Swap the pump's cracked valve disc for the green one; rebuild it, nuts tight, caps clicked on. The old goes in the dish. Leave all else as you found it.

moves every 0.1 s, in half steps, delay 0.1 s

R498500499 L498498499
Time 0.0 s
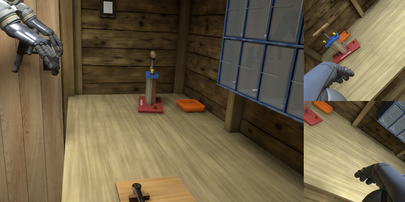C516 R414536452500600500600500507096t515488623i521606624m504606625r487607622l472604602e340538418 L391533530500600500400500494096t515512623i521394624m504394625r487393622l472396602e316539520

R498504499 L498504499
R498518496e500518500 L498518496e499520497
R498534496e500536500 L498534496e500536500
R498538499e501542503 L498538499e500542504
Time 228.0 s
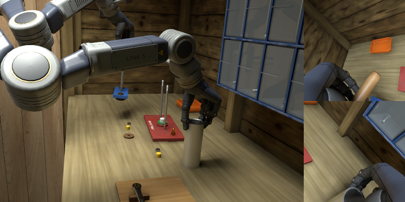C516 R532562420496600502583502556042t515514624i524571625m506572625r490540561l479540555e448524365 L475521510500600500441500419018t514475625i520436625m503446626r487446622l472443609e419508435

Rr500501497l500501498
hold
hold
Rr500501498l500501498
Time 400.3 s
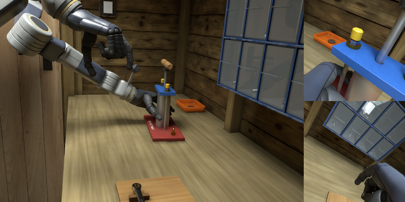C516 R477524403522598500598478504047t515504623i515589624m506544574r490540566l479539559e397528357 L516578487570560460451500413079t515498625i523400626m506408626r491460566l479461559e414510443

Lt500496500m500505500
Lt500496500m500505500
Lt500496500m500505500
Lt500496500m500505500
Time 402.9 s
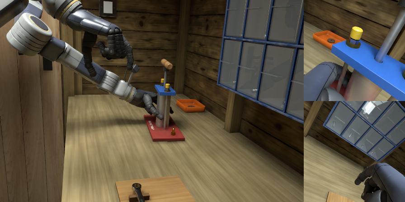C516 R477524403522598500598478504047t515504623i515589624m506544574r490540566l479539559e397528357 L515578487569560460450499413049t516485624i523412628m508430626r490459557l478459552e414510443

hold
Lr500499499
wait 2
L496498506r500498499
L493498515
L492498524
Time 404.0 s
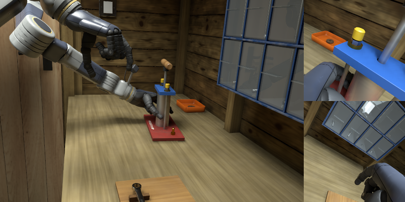C516 R477524401522598501598478504047t515504623i515589624m506544574r490540566l479539559e397528356 L515578491568560457447500416049t518489625i523417628m507433626r490457556l478458551e418511445

L479498599501498502500e547506530
L481498594501502502500e545514535
L481496594501502502500e543516537
L482496596501500502500t500457488e542518540
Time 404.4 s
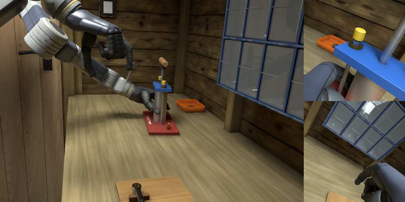C516 R477524402522598501598478504047t515504623i515589624m506544574r490540566l479539559e398528357 L513578504566560455444500417047t519490625i523422628m508434625r490457556l478458551e425513451

L481496594500500500500e539520543
L479496595500500500500
L479496595501502502500
L481496594501502502500
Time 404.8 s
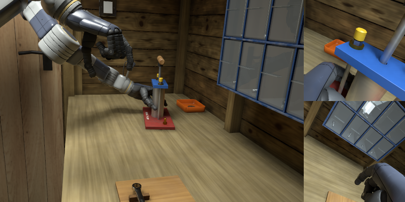C516 R477524402522598501598478504047t515504623i515589624m506544574r490540566l479539559e398528357 L511579517564560452440500420047t519490625i523422628m508434625r490457556l478458551e431518459

L481496594501500502500
L481496588501502502500
L483496576498504501500m498521491e529518557
L485496576500504500500e530516559
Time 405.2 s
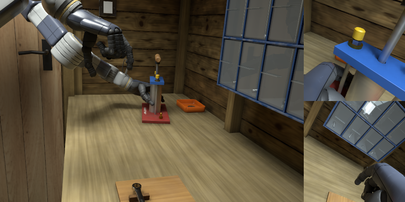C516 R477524403522598500598478505047t515504623i515589624m506544574r490540566l479539559e398528357 L509578532563560450438500422047t519489625i523421628m508432626r490457556l478458551e437523470

L485496578500504500500
L483496576500504500500
L484496578501502502500
L484496578501502502500
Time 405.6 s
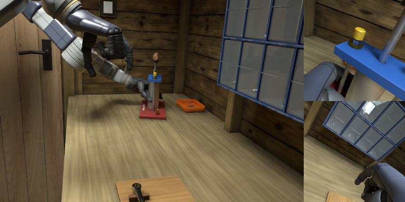C516 R477524402522598501598478504047t515504623i515589624m506544574r490540566l479539559e397528357 L507578544560560448434500425047t519489625i523421628m508432626r490457556l478458551e440527482

L483496576500502500500
L485496563
L487496547e514498539
L488496538
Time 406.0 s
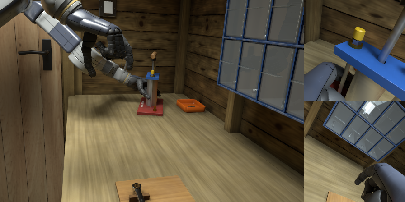C516 R477524403522598500598478504047t515504623i515589624m506544574r490540566l479539559e398528357 L505578554559560446432501426047t519489625i523421628m508432626r490457556l478458551e443529491

L488496538
L490496531
hold
L492496520498498501500
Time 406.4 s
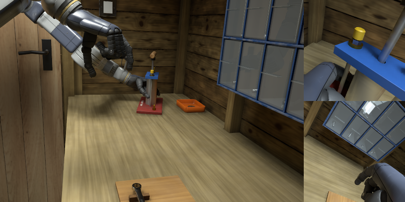C516 R477524402522598500598478504047t515504623i515589624m506544574r490540566l479539559e398528357 L505578557559560446432501426047t519488625i523421628m508432626r490457556l478458551e443529494

hold
L493496515
hold
hold
hold
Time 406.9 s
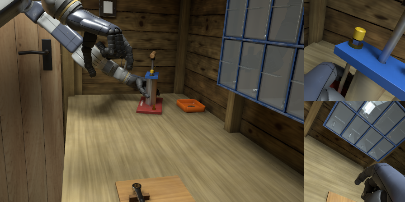C516 R477524403522598500598478504047t515504623i515589624m506544574r490540566l479539559e398528357 L505578558559560446433500426047t518488625i523421628m508432626r490457556l478458551e443529495

hold
Lt502460489i499502500m497522490
hold
L498498501500500500500
hold
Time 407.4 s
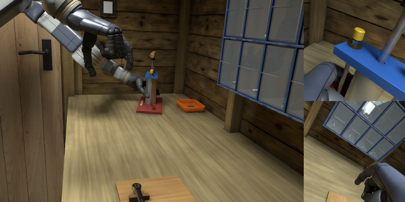C516 R477524403522598500598478504047t515504623i515589624m506544574r490540566l479539559e398528357 L505578558559560446433501426046t517488625i522421628m505432626r490457556l478458551e443529495

hold
hold
hold
L498498501500500500500
hold
